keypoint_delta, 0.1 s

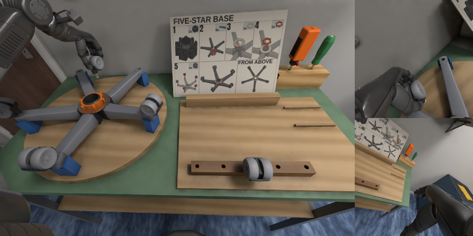R 427 179 14, 0 100 0, 37 0 93, 96, tips 15 -12 123, 21 106 124, 4 106 125, -13 107 122, -28 104 102. L -333 269 547, 0 100 -1, -20 -1 -98, 48, tips 15 -15 125, 22 -77 126, 4 -78 125, -13 -77 122, -27 -73 109. Base. Head 22 39. Camera 434, -5 74 67, 100 6 0

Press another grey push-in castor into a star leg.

R500500500 L469497516512500515486499488t502460488i498523494m500513497r501506499l500500500
